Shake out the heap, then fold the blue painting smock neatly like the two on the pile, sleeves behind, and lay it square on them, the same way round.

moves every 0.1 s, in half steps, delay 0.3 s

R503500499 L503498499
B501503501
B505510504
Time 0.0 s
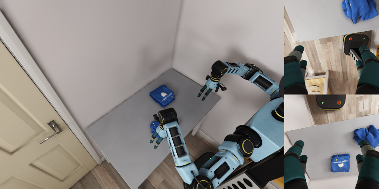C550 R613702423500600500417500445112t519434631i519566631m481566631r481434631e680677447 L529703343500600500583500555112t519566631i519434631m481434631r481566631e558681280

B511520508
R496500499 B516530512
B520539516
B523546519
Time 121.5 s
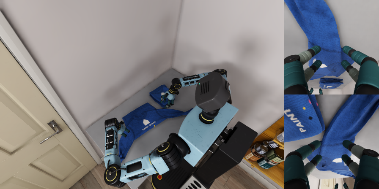C550 R546763446469594483546500411045t518469631i519531631m481531631r481469631e638694453 L465763386522594528422500563045t518531631i519469631m481469631r481531631e470705296

R488498498499500502500
hold
L502498501
R501500498
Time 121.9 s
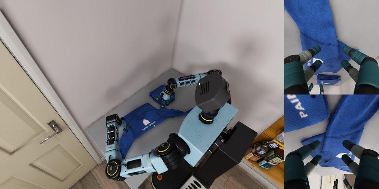C550 R538763445466592483545500411045t518469631i519531631m481531631r481469631e632696455 L467763394524592530421500562045t518531631i519469631m481469631r481531631e470708302

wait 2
R501504498 L501504498
R503508499 L501510498
R503520499 L501522498
R503530499 L499530496501500498500
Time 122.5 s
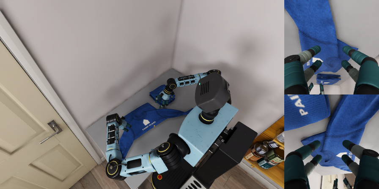C550 R537763445466592482545500411045t518469631i519531631m481531631r481469631e631696455 L467763395524592531421500562045t518531631i519469631m481469631r481531631e470708303

R501536498 L499536496
R501538498 L499538497
R501538498 L501540498
R503540499501500503500 L501540498
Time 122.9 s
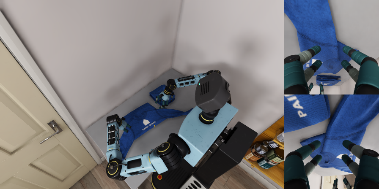C550 R537766445466592482545500411045t518469631i519531631m481531631r481469631e631697455 L467766395524592531421500562045t518531631i519469631m481469631r481531631e470709303

R503540499 L499540497
R503538499 L499538497
R503530499 L501530496
R501520498 L501522498
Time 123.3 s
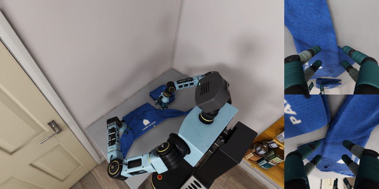C550 R537773445465592482545500411045t518469631i519531631m481531631r481469631e629700454 L467773394525592531421501562045t518531631i519469631m481469631r481531631e472711303

R501510498
L501504498
hold
hold
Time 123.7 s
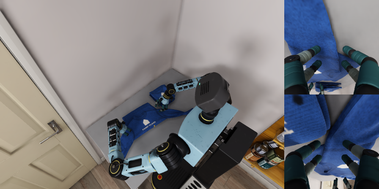C550 R537778445465592482545500411045t518469631i519531631m481531631r481469631e629702453 L466778394525592531421500562045t518531631i519469631m481469631r481531631e473713304

hold
R503502499 L501500498
R501504498 L501504498
R501506498 L503506499
R501508498 L503508499
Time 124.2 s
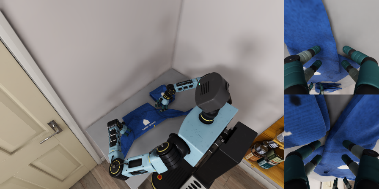C550 R537779445465592482545500411045t518469631i519531631m481531631r481469631e629702453 L466779394525592531421500562045t518531631i519469631m481469631r481531631e473714304

R503508499 L503506499
R503508499 L501506498
R502506501 L501506498
R502508501 L501508498
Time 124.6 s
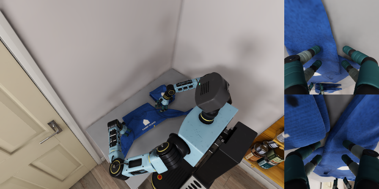C550 R537780445465592482545500411045t518469631i519531631m481531631r481469631e628703453 L466780394525592531421500562045t518531631i519469631m481469631r481531631e473714304

R502508501 L503508499
R503498499t500499500 L502498501
hold
Li500499501
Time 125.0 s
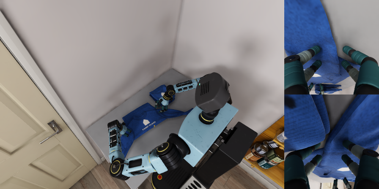C550 R537781445465592483545501411045t518469631i519531631m481531631r481469631e628703453 L466781394524592531421500562045t518531631i519469631m481469631r481531631e473714305

hold
hold
Rt501500499
R500500500t500501500i500499500m500498500r500501500 Lt500499499i500501500r500499500
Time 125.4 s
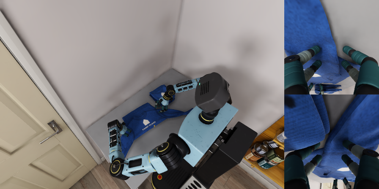C550 R537781445465592483545501411046t518468631i519531631m481531631r481469631e628703453 L466781394525592531421500562046t518531631i519469631m481469631r481531631e473714305

Rt500505499i500492499m500492499r500508499 L503500499t500495499i500508499m500507500r500493500
R500502500t500510498i500484496m500484496r500516496 L503502499t500499500i500501500m500500501r500500501
R501504498t500516496i500477493m500477493r500523493 L502504501t500494499i500509498m500508499r500492499
Rt500510498i500486496m500486496r500514496 L502504501t500500501i500501500m500500501r500499500
R501502498t500496502i500508503m500508503r500492503 Lt500494499i500509498m500509498r500491498
Rt500491504 Lt500500501i500500501m500501500r500499500
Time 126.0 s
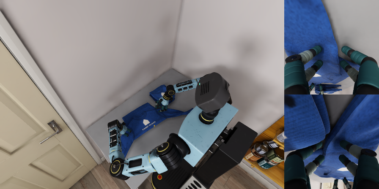C550 R537781445465592483545501411030t519475630i519521630m481521630r481479629e628703453 L467781394525592531421500562040t518528631i519472631m481472631r481528631e473714305

Rt500490504 Lt500494499i500508499m500509498r500491498
Rt500493502i500507501m500506501 Lt500501501i500498501m500498501r500503501
R500502500i500505501 Li500498501m500497501
R500504500t500501500i500499500m500498500r500502500 Lt501500500i500499501m500499501r500501501
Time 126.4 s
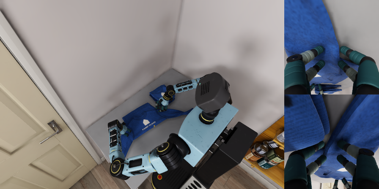C550 R537781445465592483545500411028t519476631i519521630m481522631r481478630e628703453 L466781394524592531421500562032t518525631i519476630m481477630r481522630e473714305

Rt500507498i500493498m500492498r500508498 Lt500496499i500505499m500506499r500494499
Rt500511497i500486496m500486496r500514496 Lt500493498i500510498m500512497r500488497
Rt500513496i500483495m500484495r500516495 Lt500492498i500512497m500513496r500487496
Rt500499500i500503501m500503501r500498501 Lt500491498i500514496m500513496r500487496
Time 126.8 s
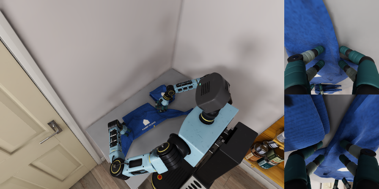C550 R537781445465592483545501411034t518474632i519524631m481524631r481476631e628703453 L467781394524592531421500562030t518523631i519477630m481477631r481523631e473714305

Rt500500501i500502502m500501502r500499502 L503502499t500490497i500515495m500513495r500487495
Rt500495503i500508504m500508503r500492503 L503502499t500495499i500506499m500505499r500495499
R501502498t500496503i500506503 Lt500502502i500497503m500496503r500504503
Ri500506502m500503501 L502502501i500494503
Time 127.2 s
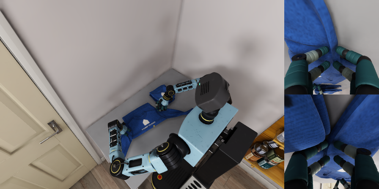C550 R537782445465592483545500411014t518484629i519514628m481514629r481486629e628704453 L467782394525592531421500562008t518514628i519489627m481491627r481509627e473715305

Rt500496502i500506502 Lt500503502
Rt500496501 Lt500501501i500497501m500499501r500501501
Rt500496501i500505501 Lt500502501i500497502m500499501r500501501
R500504500t501500500i500501501m500499500 Li500497502m500499501r500501501
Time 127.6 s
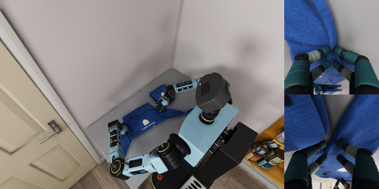C550 R537781445465592483545501411020t518482631i519518631m481519631r481481631e628703453 L467782394524592531421500562005t518512629i519491628m481490629r481510629e473715305

Rt500505498i500494498m500493498r500506498 Lt500503502i500496502m500497501r500503501
Rt500510497i500487496m500487496r500512496 Lt500504502i500494502m500496501r500504501
R501502498t500512496i500483494m500484494r500516494 Lt500505502m500495501r500505501
Rt500512496i500482493m500483493r500517493 Lt500503501i500496502m500500501r500500501
R499500497t500509497i500486494r500513495 Lt500499500i500502500m500506498r500494498
Rt500502500i500497500m500499501r500501501 L501502498t500496499i500508498m500513496r500488496
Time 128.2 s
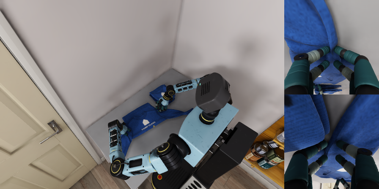C550 R537781445465592483545500411013t519486630i519515630m481514630r481485629e628704453 L467782394524592531421500562006t518512629i519489629m481487630r481513630e473715305

R499502497t500500501i500500501m500503502r500498502 Lt500494498i500511496m500515494r500486494
R499504497i500500501m500503502r500497502 Li500509497m500510496r500490496
L503502499t500497500i500504499m500504499r500496499
R501504498i500500501r500498501 Lt500499500i500501500m500501500r500498500
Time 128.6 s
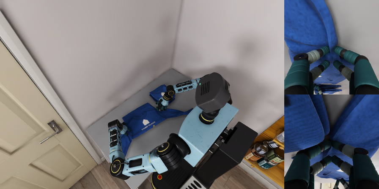C550 R537782445465592482545500411000t519491629i519508628m481506627r481494627e628704453 L467782395524592531421500562005t518511629i519490629m481490630r481509629e473715305

R501502498 L503504499t500500501i500500501m500500501r500500501
Rt500501500i500498500m500498500r500502500 Lt500499500i500502500m500502499r500498499
Rt500505498i500493497m500493497r500507497 Lt500495499i500507498m500508497r500492497
R500504500t500510496i500485493m500485493r500515493 L501504498t500491496i500513494m500514493r500486493
Rt500517491i500476485m500477486r500523486 Lt500484492i500522487m500523486r500478486
Rt500518490i500474484m500477485r500523485 Lt500482490i500526484m500526483r500475484
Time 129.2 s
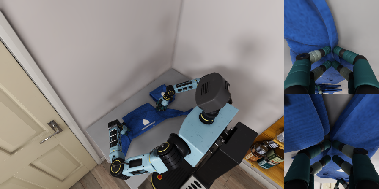C550 R537782445465592483545500411001t519491629i519508629m481509629r481491629e627704453 L467781394524592531421500562001t518510629i519492629m481493630r481507629e473715305

Lr500475484
Rt500518490 L503502499i500526484
hold
Lt500481490
R501502498
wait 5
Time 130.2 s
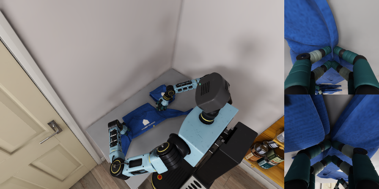C550 R537782445465592483545500411000t518492629i519507629m481505628r481495628e628704453 L467781394524592531421500562000t518509629i519493629m481495629r481505628e473715305

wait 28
R501500498 L501500498
R501496498 L501496498
R501488496 L503488497
R504480495t500516492i500477487m500481488r500520488 L504480495t500484492i500523487m500522486r500478487
R505472493t500510496i500485493m500489494r500511494 L507472492t500490496i500515493m500514493r500486493
R508468490t500507497i500490496m500493497r500507497 L508468490t500493498i500510496m500509496r500491496
R509464486 L508464488t500493497
R512462483 L512460485t500492497i500511495m500510495r500490495
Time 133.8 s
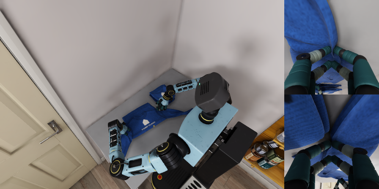C550 R537780445465592482545500411000t518492629i519508629m481505628r481495628e628703453 L467780394524592531421500562000t518509629i519493629m481495629r481505628e473714304

R515458482t500508497i500489495 L514458479m500511495r500489495
R517456476 L517456476t500491496i500513494m500512494r500488494
R520454473i500487494m500491495r500510495 L520456473
R521458471t500511495i500484492m500487493r500513493 L521456471t500489495i500516492m500516492r500484492
